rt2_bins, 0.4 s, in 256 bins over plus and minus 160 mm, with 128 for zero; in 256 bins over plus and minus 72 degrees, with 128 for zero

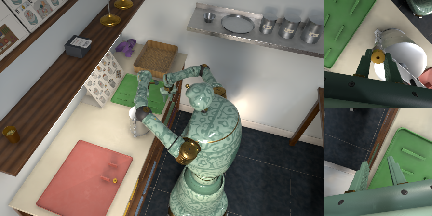R 446 -242 93, 0 1 -100, 68 74 1, 38. L 538 -68 207, 0 1 -100, -61 79 1, 26. Base. Camera -116 998 1556, 29 -59 -75, -88 -47 4

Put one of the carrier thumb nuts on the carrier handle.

0 128 128 128 128 128 128 166 128 128 125 128 128 128 172 128 128 128
